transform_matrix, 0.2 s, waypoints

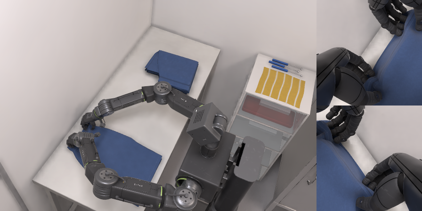R 679 -59 837, 1 1 -100, 94 34 1, 21, tips 12 21 105, 18 55 107, 3 53 106, -11 48 102, -23 49 91. L 673 55 837, 1 0 -100, -94 35 -1, 22, tips 12 -22 105, 18 -61 106, 3 -52 106, -11 -49 102, -24 -50 92. Base. Camera 55 753 2268, 19 -61 -77, -91 -40 9
right matrix: -0.344 0.939 0.008 0.679 0.939 0.344 0.006 -0.059 0.003 0.009 -1.000 0.837; gripper: 0.021; thumb: 0.012 0.021 0.105; index: 0.018 0.055 0.107; middle: 0.003 0.053 0.106; ring: -0.011 0.048 0.102; little: -0.023 0.049 0.091
left matrix: -0.345 -0.938 0.009 0.673 -0.938 0.345 -0.002 0.055 -0.001 -0.009 -1.000 0.837; gripper: 0.022; thumb: 0.012 -0.022 0.105; index: 0.018 -0.061 0.106; middle: 0.003 -0.052 0.106; ring: -0.011 -0.049 0.102; little: -0.024 -0.050 0.092
base: 0.000 0.000 0.000

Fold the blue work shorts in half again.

right matrix: -0.343 0.939 0.003 0.675 0.939 0.343 0.003 -0.060 0.002 0.004 -1.000 0.834; gripper: 0.005; thumb: 0.012 0.029 0.104; index: 0.018 0.045 0.105; middle: 0.003 0.047 0.105; ring: -0.011 0.043 0.102; little: -0.023 0.045 0.091
left matrix: -0.344 -0.939 0.002 0.669 -0.939 0.344 0.002 0.056 -0.003 -0.001 -1.000 0.833; gripper: 0.011; thumb: 0.013 -0.027 0.105; index: 0.018 -0.054 0.106; middle: 0.003 -0.046 0.106; ring: -0.011 -0.043 0.102; little: -0.024 -0.044 0.092
